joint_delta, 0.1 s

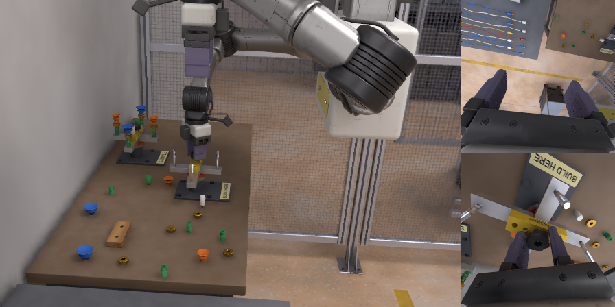R joints 88 28 -112 111 -100 69 -128, 439 -86 982, 0 0 -100, -55 84 0, 35. L joints 153 71 -122 106 116 -113 34, 380 440 1387, 0 0 -100, 0 -100 0, 94. Torso joints 441. Base. Camera 299 1301 1592, 2 -92 -40, -100 -4 4

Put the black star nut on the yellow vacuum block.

R482505520498490515788465
